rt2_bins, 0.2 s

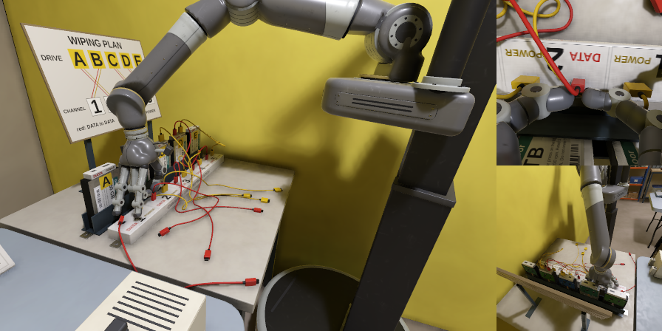R 555 379 60, -14 -7 -99, -34 94 -2, 7, tips 0 -18 159, 30 102 173, 0 13 160, -30 110 169. Base. Camera -53 755 454, 52 -76 -39, -80 -59 8

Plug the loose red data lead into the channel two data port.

0 128 128 128 128 128 128 231 128 120 130 128 135 123 128 139 132 128 132 124 128 128 128
